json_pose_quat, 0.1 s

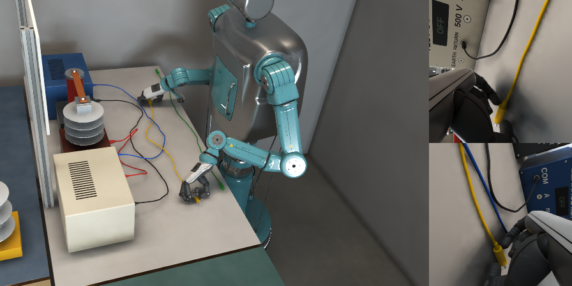R 338 -295 0, -6 -53 -85, 99 -11 0, 16, tips 17 24 107, 17 69 108, 6 43 74. L 355 347 0, -6 53 -84, -99 -12 0, 17, tips 17 -25 106, 17 -69 107, 6 -44 74. Base. Camera 883 1392 1158, -38 -70 -61, -92 38 13
{"right": {"position": [0.338, -0.295, 0.000], "rotation": [0.184, 0.714, 0.643, -0.207], "gripper": 0.016, "thumb": [0.017, 0.024, 0.107], "index": [0.017, 0.069, 0.108], "middle": [0.006, 0.043, 0.074]}, "left": {"position": [0.355, 0.347, 0.000], "rotation": [0.187, -0.719, 0.636, 0.208], "gripper": 0.017, "thumb": [0.017, -0.025, 0.106], "index": [0.017, -0.069, 0.107], "middle": [0.006, -0.044, 0.074]}, "base": [0.000, 0.000, 0.000]}

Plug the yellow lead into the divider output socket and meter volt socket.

{"right": {"position": [0.338, -0.295, -0.001], "rotation": [0.183, 0.713, 0.644, -0.208], "gripper": 0.014, "thumb": [0.017, 0.027, 0.107], "index": [0.017, 0.066, 0.108], "middle": [0.006, 0.044, 0.074]}, "left": {"rotation": [0.187, -0.719, 0.637, 0.207], "gripper": 0.014, "thumb": [0.017, -0.028, 0.106], "index": [0.017, -0.067, 0.107], "middle": [0.006, -0.043, 0.074]}}
